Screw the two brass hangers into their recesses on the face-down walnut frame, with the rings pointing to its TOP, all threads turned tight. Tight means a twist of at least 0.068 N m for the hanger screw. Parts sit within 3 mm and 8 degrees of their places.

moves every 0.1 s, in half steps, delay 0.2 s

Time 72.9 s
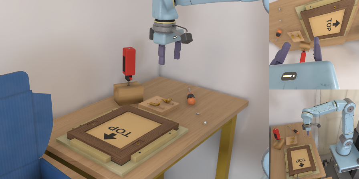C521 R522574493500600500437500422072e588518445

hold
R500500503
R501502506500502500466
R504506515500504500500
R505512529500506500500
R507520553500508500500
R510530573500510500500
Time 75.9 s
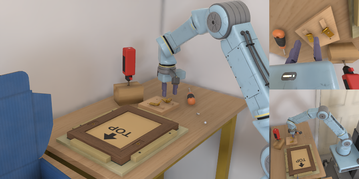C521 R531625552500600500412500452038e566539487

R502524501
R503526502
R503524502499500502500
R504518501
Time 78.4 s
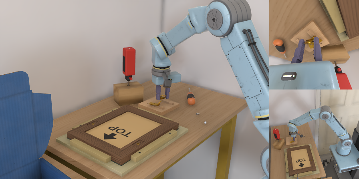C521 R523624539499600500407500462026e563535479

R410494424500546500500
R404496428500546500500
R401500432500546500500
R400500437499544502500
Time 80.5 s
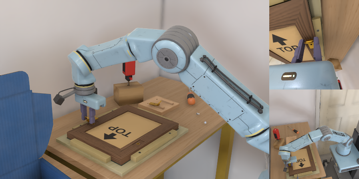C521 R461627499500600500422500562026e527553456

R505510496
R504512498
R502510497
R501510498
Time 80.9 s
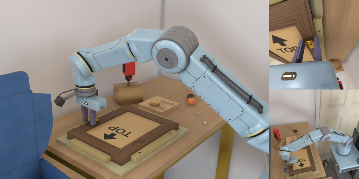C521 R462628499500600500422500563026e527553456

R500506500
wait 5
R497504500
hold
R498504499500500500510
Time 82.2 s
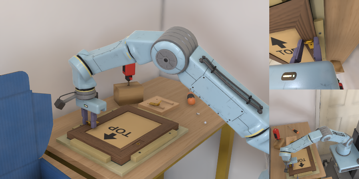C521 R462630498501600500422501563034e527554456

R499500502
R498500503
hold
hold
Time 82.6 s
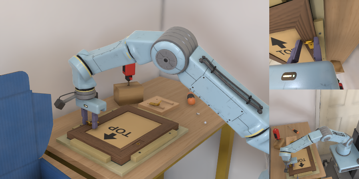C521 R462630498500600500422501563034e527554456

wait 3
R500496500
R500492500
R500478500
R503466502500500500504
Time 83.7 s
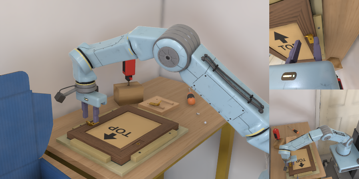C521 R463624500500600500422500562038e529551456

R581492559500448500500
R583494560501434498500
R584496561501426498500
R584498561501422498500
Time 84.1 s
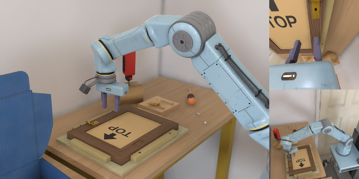C521 R479620512500600500409500541038e539543462

R584500561500420500500
R584502558498422499500
R583504560500422497500
R583506560501420498500
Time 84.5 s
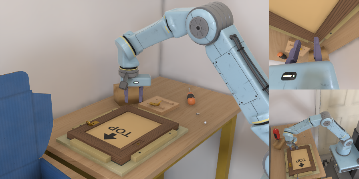C521 R498620525500600500401500484038e552538471

R576508555500422500500
R568512549500426500500
R548518536500438500500
R530520520501452498500
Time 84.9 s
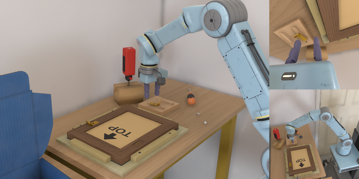C521 R516621538500600500427500432038e562536480

R516516509501470498500
R505508504500486500500
R500504500500496500500
hold
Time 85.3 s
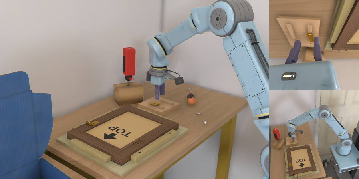C521 R523625543500600500456500410038e567537485

hold
hold
R500502500
R499506502
R499514502
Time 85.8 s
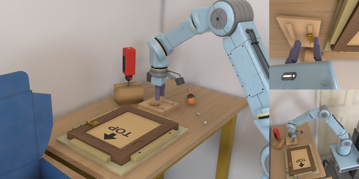C521 R523625543500600500458500409038e567537485

R499522502
R500526503499502502500
R502524504
R502518504500500500500
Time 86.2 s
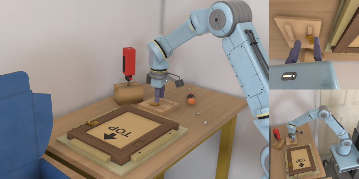C521 R523628543500600500458500409038e566538486

R500508500
R500504500
hold
hold
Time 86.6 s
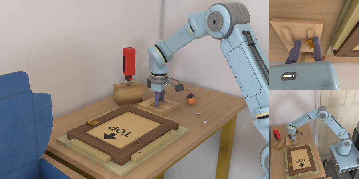C521 R523632544500600500457500410038e566539488

R500498500500500500484
hold
hold
hold
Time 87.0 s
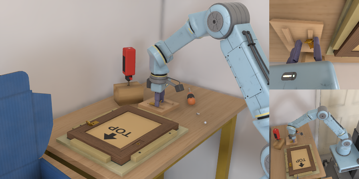C521 R523632544500600500457500410031e566539488

hold
R500500500500500500495
hold
hold
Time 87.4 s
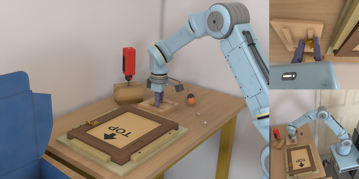C521 R523632544500600500457500410026e566539488

R500498500
R498492499
R496480489
R493470477500504500500
R484470448500516500500
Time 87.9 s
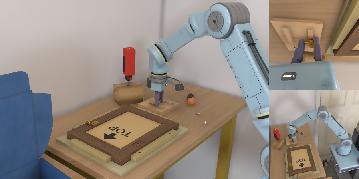C521 R523631544500600500457500410026e566539487

R476474422500528500500
R470480400500546500500
R466484392500562500500
R465488391500572500500
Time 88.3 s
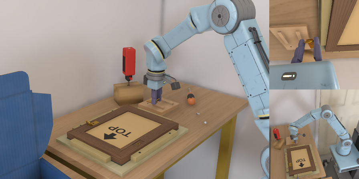C521 R519625531500600500443500418026e566534479

R466492389499576502500
R466494389499576502500
R467496395497574500500
R467500397497574500500
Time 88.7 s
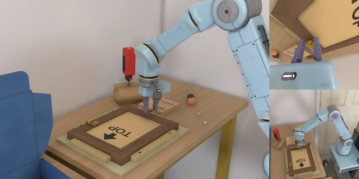C521 R512622506499600501409500459026e565528463

R467502397500574500500
R469504399500574500500
R470506404499576502500
R474512418499572502500
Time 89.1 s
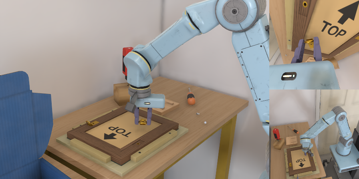C521 R505622484500600501401500513026e563525450

R482518441500560500500
R491518468498542499500
R496512489497522500500
R498506499499510502500
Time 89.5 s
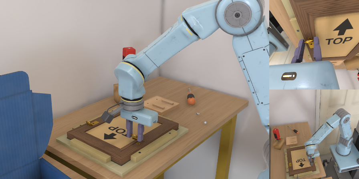C521 R500625468500600501418500557026e560525441

hold
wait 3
R500502500
R502504501
R503506502
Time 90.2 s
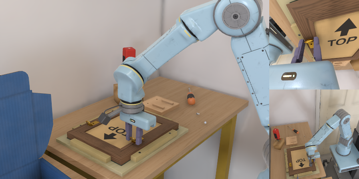C521 R500626467500600500422500563026e559526440

R503510502
R502512501
R500510500
R500508500
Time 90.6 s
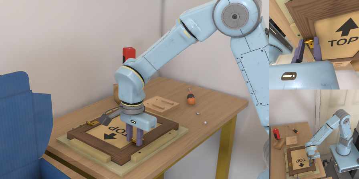C521 R500628468500600500422500563026e559526441

hold
R500502500
hold
hold
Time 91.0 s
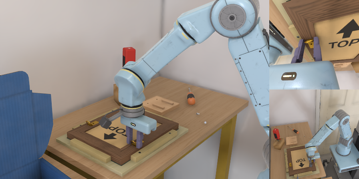C521 R500630468500600500422500563026e558527441

hold
hold
R502500501
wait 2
R500500500
R498500499501498498510
R498500499501498498508
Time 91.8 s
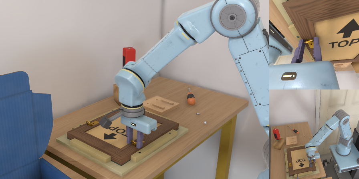C521 R500630468500600500422500563026e558527441

hold
hold
hold
R497500500
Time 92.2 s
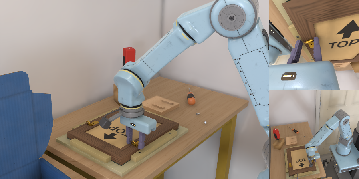C521 R500630468500600501422500562034e557527441

R496500502
hold
hold
hold
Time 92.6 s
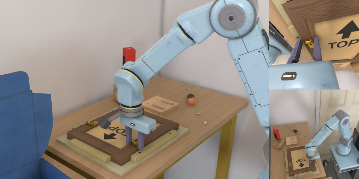C521 R500630468501600501422500562034e557527441

R500496500
R500490500
R500474500
R504462505500500500484
R526462532500502500500
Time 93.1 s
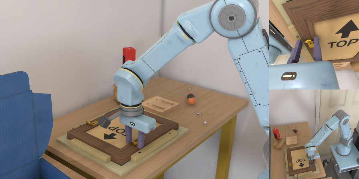C521 R500629468501600500422500563034e558527441

R551472561501502498500
R570484583504504495500
R577490594508508493500
R581494599511512488500
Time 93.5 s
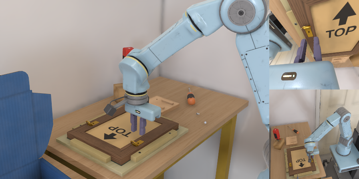C521 R505621475501600501422500563018e564524442

R582496600514514488500
R582498600515514486500
R584500598515514484500
R582502597515514484500
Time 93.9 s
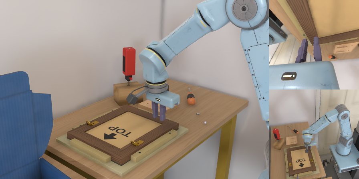C521 R522620496508599508428500569018e569523447

R584502601515516484500
R581506599515516484500
R579510598513514482500
R575514590513514482500
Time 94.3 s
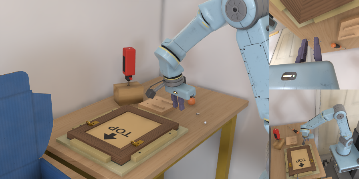C521 R541620517520596517436500577018e567524453

R568516579512514484500
R548520556511512486500
R529524537508510489500
R512520517505506494500
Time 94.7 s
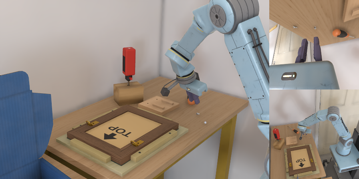C521 R557623537534591522444501583018e561529462

R504512505502502497500
R500504500
hold
hold
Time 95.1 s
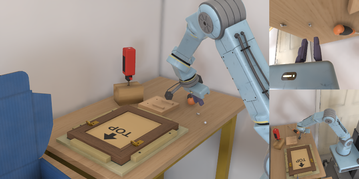C521 R561627542540588524448500586018e556533465

R500504500
R498510499
R498522499500498500500
R498534499
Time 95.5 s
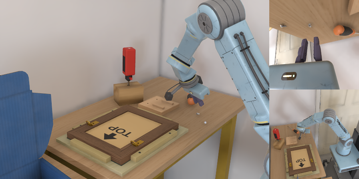C521 R561627542540588524448500586018e556533465

R499538502500498500500
R499536502
R500526500
R500514497
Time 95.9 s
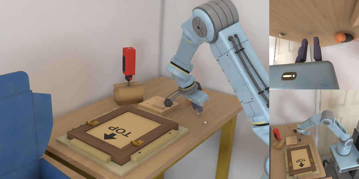C521 R561634542540588525447500585018e553536468

hold
R500502500
hold
hold
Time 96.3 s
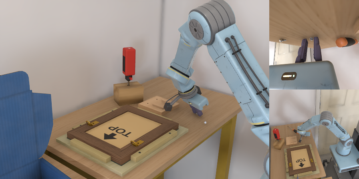C521 R561637541540588525447500585018e551537469

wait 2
R501502498500498500500
R503504500
R504504498
R503502500500500500482
R501502498
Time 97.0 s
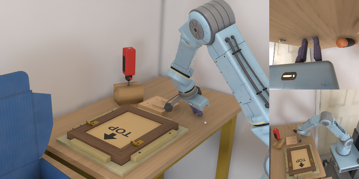C521 R561638541540588525446500584018e551537469

hold
hold
hold
hold
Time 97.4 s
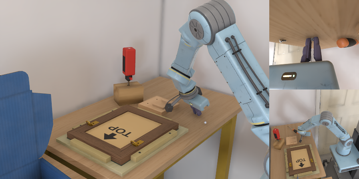C521 R561638541540588525446500584008e551537469

hold
hold
R499498502
R500492500
R496478495
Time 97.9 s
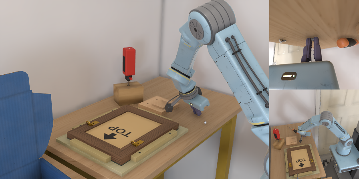C521 R561638541540588525446500584007e551537469

R488464483499500502500
R466458459494496508500
R445460436489492514500
R428468416481486526500
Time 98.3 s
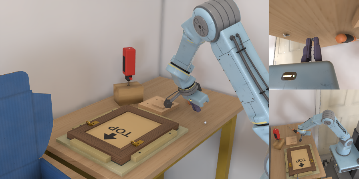C521 R559632539539589525446500584007e553535466

R416476402472480537500
R412482394465476543500
R411486392462474544500
R410488390457474543500
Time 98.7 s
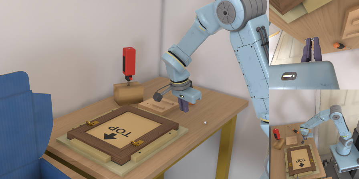C521 R543625519516598513436500577007e565526457

R409490388455472543500
R409494388451472541500
R413496389451474538500
R420498397449474534500
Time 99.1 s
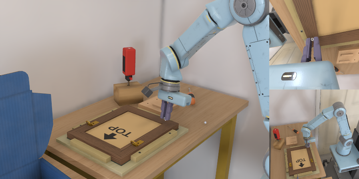C521 R524623496486597482422500563007e573523456

R430502407450474530500
R448510433458480526500
R465514453466484519500
R483514477477490510500
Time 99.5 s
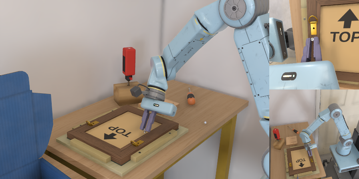C521 R508623474472579446412500547007e569526462

R493510492488496506500
hold
hold
R500502500
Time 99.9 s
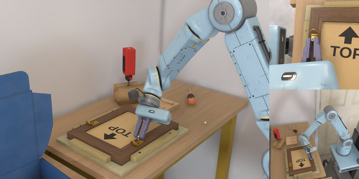C521 R505625470469568433409500541007e564530468

hold
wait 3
R500502500
R502504501
R502508501
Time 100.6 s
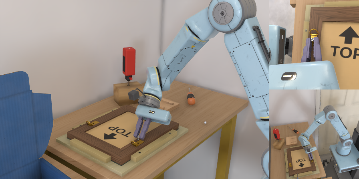C521 R505625470469568433409500541007e563530469

R500510503
R499512502
R500512500
R501510498
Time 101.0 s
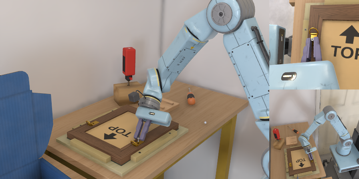C521 R505627470470568433409500541007e563531469

hold
R500502500
hold
hold
hold
R500500500
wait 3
R500500500500500500510
R500500500500500500508
hold
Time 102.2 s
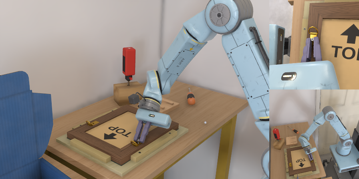C521 R505628470469568433409500541007e562532470

hold
hold
R498502499
R497502500500498500500
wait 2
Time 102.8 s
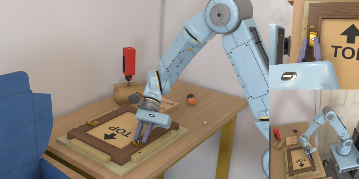C521 R505628470469568433409500541016e562532470

R499500502
R502494504500500500503
R510482513
R522472524503500500500
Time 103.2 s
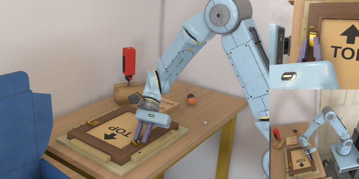C521 R504628470470568433409500541015e562532471

R545474544507500498500
R570482560515500494500
R592488577527498488500
R601494582539496482500
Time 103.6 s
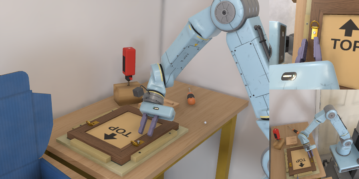C521 R510624476471570435409500541019e566530470

R606500588553496477500
R608502592559494475500
R610502593561494473500
R607504594561494473500
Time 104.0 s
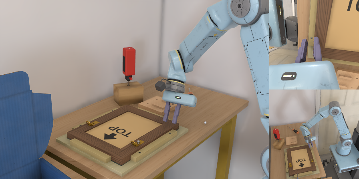C521 R531622493481588456408500539019e576524464

R599508585561496476500
R588512576560496477500
R565514559550496480500
R540518540538496486500
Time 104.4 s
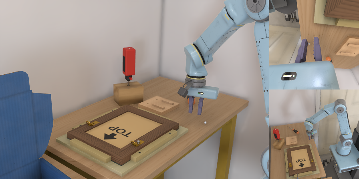C521 R554623513500600498406501535019e583521457

R520516523526498492500
R505510506512498497500
hold
R498502499501500498500
